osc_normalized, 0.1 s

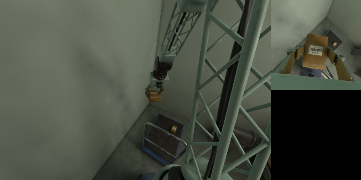R 618 -130 1117, 27 -6 -96, -21 -98 0, 98. Base. Head -15 38. Camera 64 188 1650, 76 -21 -62, -26 -97 0

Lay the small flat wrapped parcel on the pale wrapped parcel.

[0.000, 0.000, 0.000, 0.000, 0.000, 0.000, -0.06, -0.029, -0.023, 0.060, 0.000, 0.000]
